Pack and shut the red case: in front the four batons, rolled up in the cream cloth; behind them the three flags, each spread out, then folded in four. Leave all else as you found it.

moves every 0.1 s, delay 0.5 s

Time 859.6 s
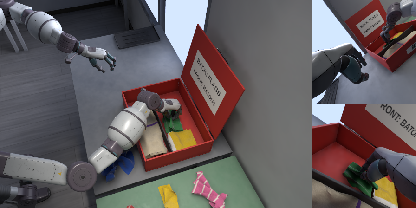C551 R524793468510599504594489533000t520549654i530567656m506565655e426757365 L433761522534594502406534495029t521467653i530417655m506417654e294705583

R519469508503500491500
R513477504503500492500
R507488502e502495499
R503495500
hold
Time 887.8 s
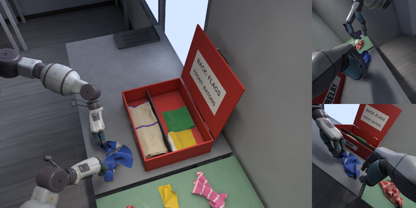C551 R435777376502598517587489549020t522538653i530578654m506578654e375757248 L432794427510596474465527590000t523450651i530431654m506428653e316732500

hold
L501489501498497501500
R500500500 L502478502496494502500
L502471502495492503500e495488507
L501472501495492504500e494487507
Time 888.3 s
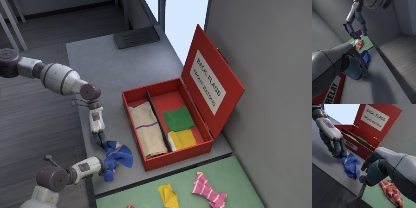C551 R435777376502598517587489549020t522538653i530578654m506578654e375757248 L432794428510596474465527590000t523450651i530431654m506428653e316732500

L502473501495492503500e494488507
L503473502494492503500e495489506
L503473502494492503500
L503472501495491503500
L503472501495491503500
L503472501495492504500
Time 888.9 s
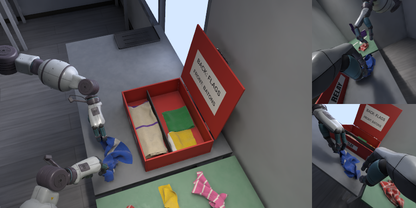C551 R435777376502598517587489549020t522538653i530578654m506578654e375757248 L432783428509595469454531583000t523450651i530431654m506428653e314727503

L503473501495492504500
L503472501495492503500e495486505
L503473501494492503500e495485505
L502473501494492503500
L503473501495492503500
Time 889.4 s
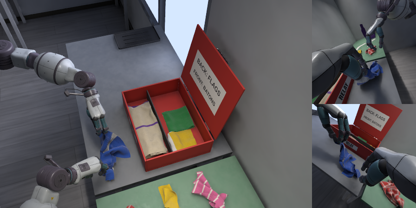C551 R435777376502598517587489549020t522538653i530578654m506578654e375757248 L434769429509592462441536572000t522449651i530431654m506429653e311721506

L503472501495492503500
L503472500495492503500
L502473500495492503500e494483504
L503472501495492503500e496481503
L503472501495492503500e495481503
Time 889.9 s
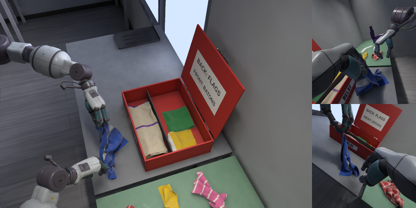C551 R435777376502598517587489549020t522538653i530578654m506578654e375757248 L435756429509589454429538560000t522449651i530431654m506429652e308714509

L502473500495492503500
L502472500495491503500t501491497
L502473500495491504500
L502473500495492503500
L502472501495492503500e496480501
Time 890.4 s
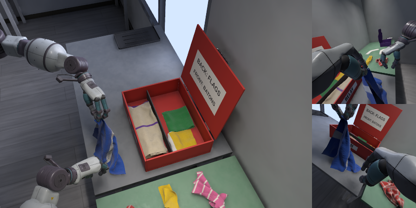C551 R435777376502598517587489549020t522538653i530578654m506578654e375757248 L437741429511585448420538546000t522449651i530431654m506429652e306706510

L502473501495492503500e495478501
L502471500495492503500e496477500
L501475500495492503500e495479500
L501482500e495485500
hold
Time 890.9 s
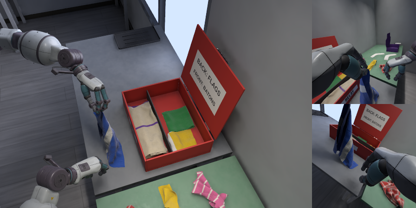C551 R435777376502598517587489549020t522538653i530578654m506578654e375757248 L438727428514581443412537531000t522449651i530431654m506429652e303698511

hold
R501500501 L501500500500500500500m500501500
hold
hold
Li499508497
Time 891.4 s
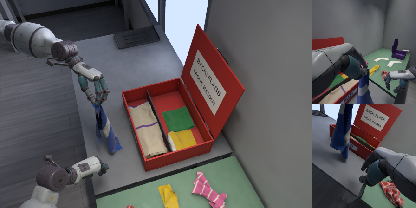C551 R435777376503598517587489549020t522538653i530578654m506578654e375757248 L439716428517577439408535518000t522449651i530431654m506429652e301689511

hold
hold
L500500499
hold
hold
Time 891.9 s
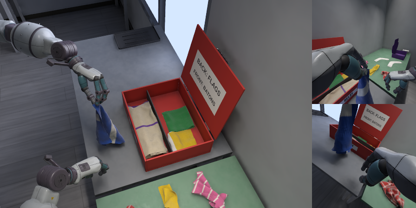C551 R435777376502598517587489549020t522538653i530578654m506578654e375757248 L439716428517577439408535518000t522449651i530431654m506430652e301689511

hold
hold
hold
hold
hold
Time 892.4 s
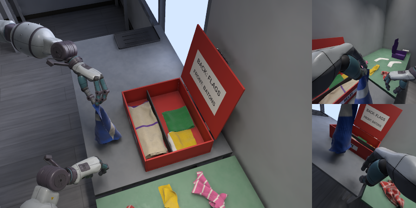C551 R435777376502598517587489549020t522538653i530578654m506578654e375757248 L439716428517577439408535518000t521449651i530431654m506430652e301689511

hold
hold
hold
hold
hold
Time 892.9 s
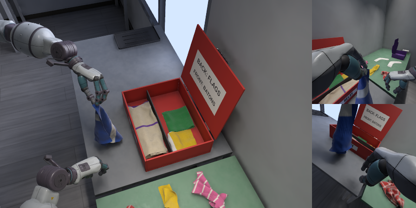C551 R435777376502598517587489549020t522538653i530578654m506578654e375757248 L439716428517577439408535518000t521449651i530431654m506430652e301689511

hold
hold
hold
R503499503505499504500t500498500i500502500m500502500 L500499500
R506499506510498508500 L501499500500502500500
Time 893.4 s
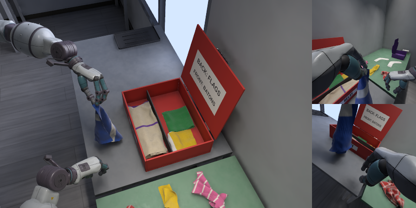C551 R435777376502598517587489549020t522538653i530578654m506578654e375757248 L439716428517577439408535518000t521449651i530431654m506430652e301689511

R508499507512497510500 L501498500500504500500
R507500508513497511500 L501498501500506501500
R507499508513497511500 L501496501500507501500
R507499508513497510500 L501495501500509500500
R507498508513497510500e498505502 L501493500499510499500
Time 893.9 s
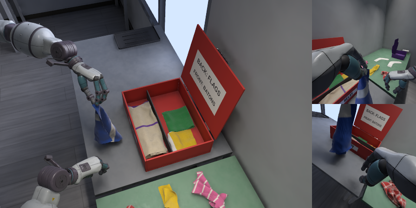C551 R436777378497597523586491549023t521537653i530580654m506580654e375758248 L439716428517577438408535518000t521449651i530431654m506430652e302689511

R507500508513497510500 L501493501499511500500
R508500508513497510500 L501493501500512500500
R508501508513497510500 L502493501500513500500
R508499507513497510500 L502493500500514500500
R507500508512497510500 L502492500500514501500
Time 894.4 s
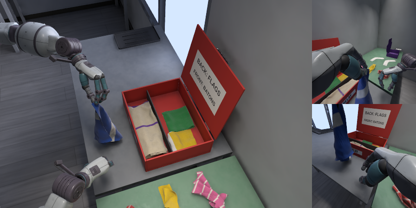C551 R439776383478588543585495553024t521536653i530580654m506580654e373761249 L439714428508577437411535530000t521449651i530431654m506430652e306695510

R506501508512497511500 L501492500500514501500e524509484
R507500509513497511500 L501492500500514501500
R507501509513497510500 L502493501500514500500
R507501509513497510500 L502492500500514500500e524503480
R506501509512497510500 L501493500500513500500e525507479
